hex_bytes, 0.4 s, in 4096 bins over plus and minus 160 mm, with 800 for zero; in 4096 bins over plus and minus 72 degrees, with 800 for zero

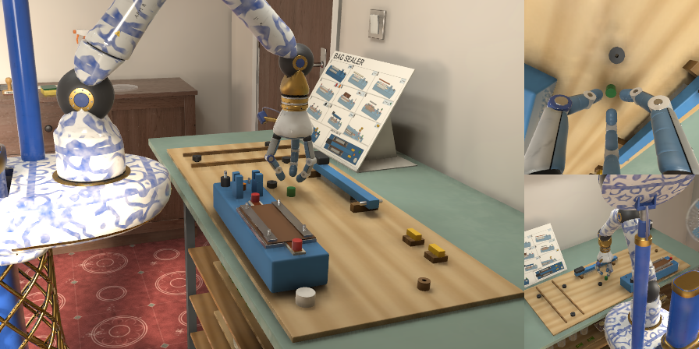R 74 408 1210, 0 100 0, 94 0 33, 30, tips 0 -23 146, 19 11 146, -20 11 146. Base. Camera 470, 1 32 95, 100 -2 0

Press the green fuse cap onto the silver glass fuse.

7E97F6942800800800CEB80081A8007E37F27FF81E7F27FF800800800
